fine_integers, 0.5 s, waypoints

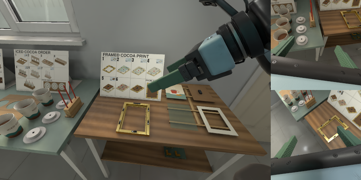R 415 -177 351, 58 47 -67, 60 -80 -4, 110. L 473 328 238, 67 -48 -56, -67 -72 -18, 110. Base. Camera 225 -30 473, 76 -28 -58, -35 -94 0
41475,-17683,35069,-25030,-8012,-10957,11000,47282,32811,23773,23942,-10721,13655,11000,0,0,0

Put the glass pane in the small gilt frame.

43812,-22908,33164,-25100,-5915,-9878,4995,47272,32801,23783,23943,-10723,13655,11000,-19,-12,-1
